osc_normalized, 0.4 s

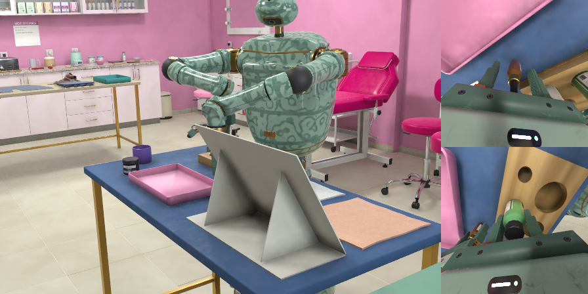R 407 -24 94, 1 -1 -100, -97 -25 -1, 41. L 527 59 39, 0 1 -100, -87 -50 -1, 60. Base. Camera 1716 1184 527, -71 -66 -24, -68 74 -3

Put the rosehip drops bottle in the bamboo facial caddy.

[0.001, 0.005, 0.003, 0.000, 0.000, 0.000, -0.12, -0.001, 0.005, -0.002, 0.000, 0.000, 0.000, 1.00, 0.000, 0.000, 0.000]
